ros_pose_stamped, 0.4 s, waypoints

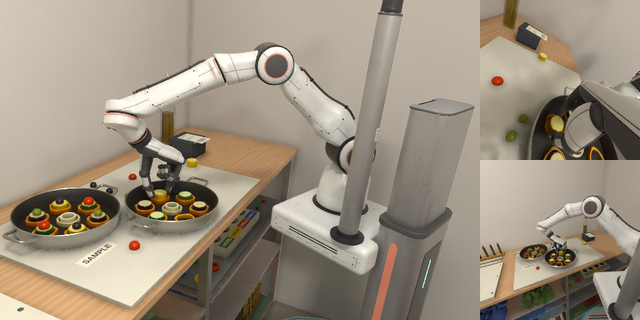R 449 403 53, 1 0 -100, -2 -100 0, 20, tips 21 38 176, 22 95 178, 9 64 89, -14 61 80, -31 59 72. Base. Camera -501 1053 599, 65 -68 -35, -70 -71 8
pose: {position: {x: 0.4490, y: 0.4027, z: 0.0529}, orientation: {x: -1.000, y: 0.008, z: -0.005, w: 0.001}}
gripper: {position: 0.0203}
thumb: {thumb_x: 0.0213, thumb_y: 0.0378, thumb_z: 0.1765}
index: {index_x: 0.0216, index_y: 0.0951, index_z: 0.1780}
middle: {middle_x: 0.0091, middle_y: 0.0638, middle_z: 0.0886}
ring: {ring_x: -0.0142, ring_y: 0.0609, ring_z: 0.0797}
little: {little_x: -0.0310, little_y: 0.0591, little_z: 0.0720}
base: {forward: 0.0000, left: 0.0000, turn_left: 0.000}

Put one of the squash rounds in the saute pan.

pose: {position: {x: 0.4487, y: 0.4028, z: 0.0512}, orientation: {x: -1.000, y: 0.008, z: -0.005, w: 0.002}}
gripper: {position: 0.0243}
thumb: {thumb_x: 0.0211, thumb_y: 0.0347, thumb_z: 0.1767}
index: {index_x: 0.0217, index_y: 0.0981, index_z: 0.1781}
middle: {middle_x: 0.0091, middle_y: 0.0634, middle_z: 0.0888}
ring: {ring_x: -0.0146, ring_y: 0.0606, ring_z: 0.0798}
little: {little_x: -0.0303, little_y: 0.0591, little_z: 0.0720}
base: {forward: -0.0002, left: 0.0000, turn_left: 0.000}
